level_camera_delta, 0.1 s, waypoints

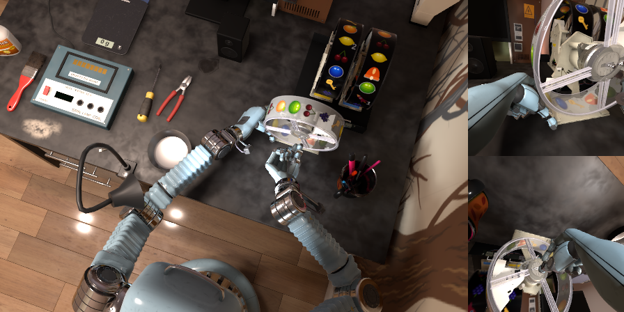R 180 1245 361, 49 -6 87, -35 90 26, 0, tips 16 74 126, 18 105 127, 6 69 81, -9 63 72, -20 61 62. L 133 1363 468, 64 73 -26, -37 -1 -93, 35, tips 17 -48 128, 17 -130 127, 7 -69 67, -10 -64 58, -22 -63 51. Camera 1381, 0 96 26, 100 0 0

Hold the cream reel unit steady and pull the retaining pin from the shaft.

R506500502487495479500t500500500i499500500m501500500r500500500l501500500 L497504501501500500485t496488500i501516500m500500500r500500500l500501500
